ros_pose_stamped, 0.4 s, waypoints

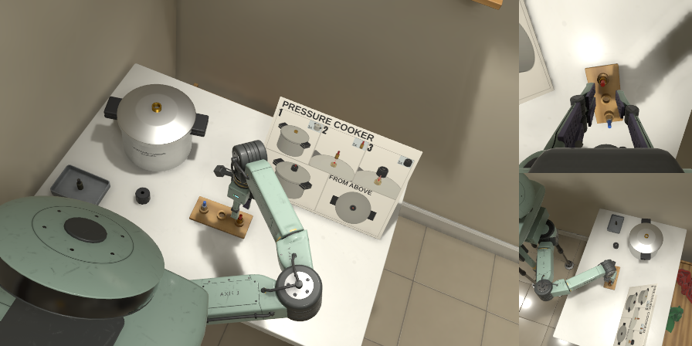R 644 -111 850, -1 0 -100, -99 12 1, 34. Base. Camera -121 -265 2185, 56 9 -83, 34 -93 13
pose: {position: {x: 0.6439, y: -0.1111, z: 0.8501}, orientation: {x: 0.664, y: -0.747, z: -0.002, w: 0.003}}
gripper: {position: 0.0336}
base: {forward: 0.0000, left: 0.0000, turn_left: 0.000}

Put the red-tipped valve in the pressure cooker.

pose: {position: {x: 0.6434, y: -0.1107, z: 0.8451}, orientation: {x: 0.658, y: -0.753, z: 0.001, w: 0.001}}
base: {forward: -0.0001, left: 0.0000, turn_left: 0.000}
